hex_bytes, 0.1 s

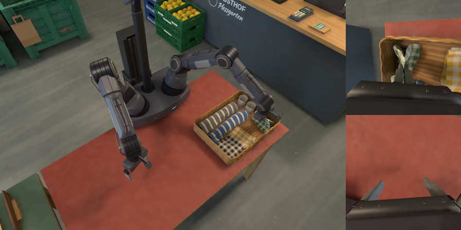R -177 1023 445, 0 100 0, -56 0 -83, 110. L 538 1129 806, 31 92 22, -75 38 -54, 3. Base. Camera 1216, -1 80 59, 100 1 0

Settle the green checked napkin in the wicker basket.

8008008008008008000007FF86082682E7F9806F6C800800800
